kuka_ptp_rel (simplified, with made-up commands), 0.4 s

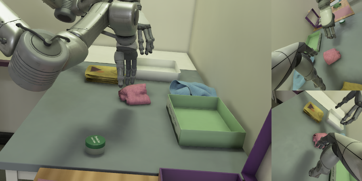R joints 46 32 -53 111 57 -81 -6, 563 -41 118, 1 -25 -97, 21 95 -25, 83, tips 11 1 134, 25 100 135, 7 101 135, -11 101 131. L joints 33 45 -25 112 68 -77 -12, 618 211 179, 0 0 -100, -50 86 0, 104, tips 9 10 133, 25 -108 136, 7 -113 135, -11 -113 131. Torso joints 797. Base. Camera 534 -1009 467, 8 93 -36, 100 -5 8

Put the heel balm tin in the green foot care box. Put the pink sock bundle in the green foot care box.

R: PTP_REL {A1 -11.55, A2 12.07, A3 7.04, A4 10.59, A5 -1.96, A6 5.36, A7 3.54}
R: GRIP(83.6)
L: PTP_REL {A1 1.93, A2 -3.54, A3 -3.80, A4 -2.09, A5 -0.50, A6 0.62, A7 -3.13}
